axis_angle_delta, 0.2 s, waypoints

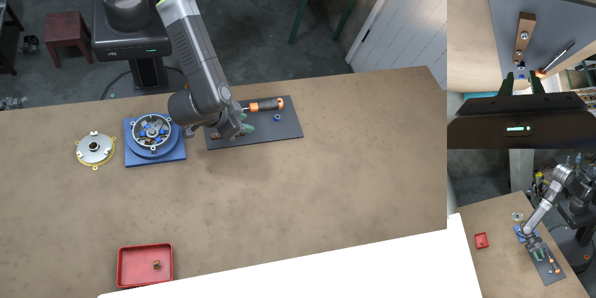R 550 299 46, -18 68 -71, -97 -26 0, 34. Base. Camera 986 120 750, -46 13 -88, 18 98 6

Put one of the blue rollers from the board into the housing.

position: -0.1 0.0 -1.5
base: 0.0 0.0 0.0
